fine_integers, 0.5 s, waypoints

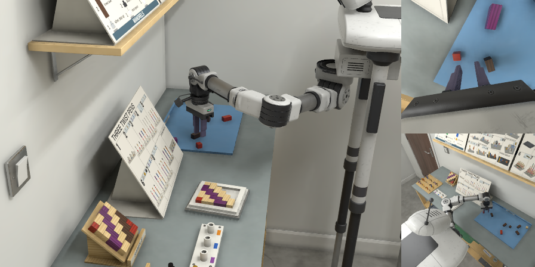R 713 77 920, -1 0 -100, 73 -68 -1, 30. Base. Camera 394 1886 1780, 16 -89 -43, -98 -18 1
71286,7695,91959,-28723,-12556,133,2991,0,0,0

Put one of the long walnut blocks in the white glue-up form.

72962,1224,91677,-27402,-15141,115,2991,-6,-2,0
